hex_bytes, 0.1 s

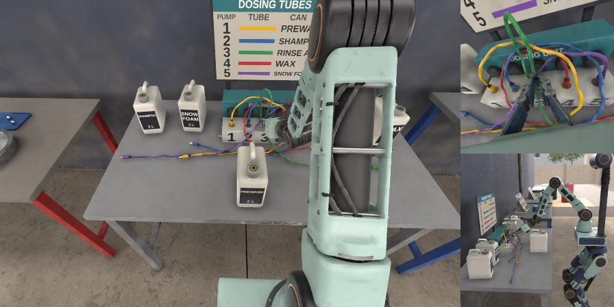R 149 562 665, -13 54 83, 99 0 16, 13. Base. Camera 1450, 0 75 66, 100 0 0

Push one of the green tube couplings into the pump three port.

7C27FF820800800800FFF800800800
